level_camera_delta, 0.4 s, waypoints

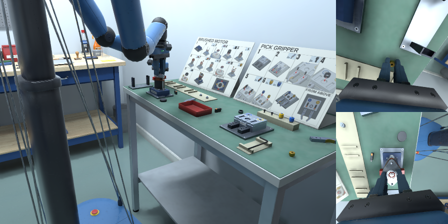R -41 261 1252, 0 100 0, -74 0 -67, 28. L -42 362 1430, 0 100 0, -66 0 75, 15. Base. Camera 380, 0 36 93, 100 -1 0

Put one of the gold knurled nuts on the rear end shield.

R506479493500500500499 L500487500500500500494 B500500500
